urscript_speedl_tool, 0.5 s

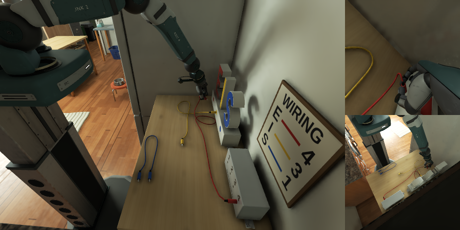R 169 499 767, 23 90 -36, 43 24 87, 0, tips 17 35 105, 20 55 108, 6 45 63. Base. Camera 541, -2 62 79, 100 3 0

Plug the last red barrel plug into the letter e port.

speedl(in_tool([0.001, 0.012, 0.007, 0.12, -0.23, -0.64]), a=5)
rq_move(255)
set_thumb([0.000, 0.000, 0.000])
set_index([0.000, 0.000, 0.000])
set_middle([0.000, 0.000, 0.000])
set_base([0.000, 0.000, 0.000])
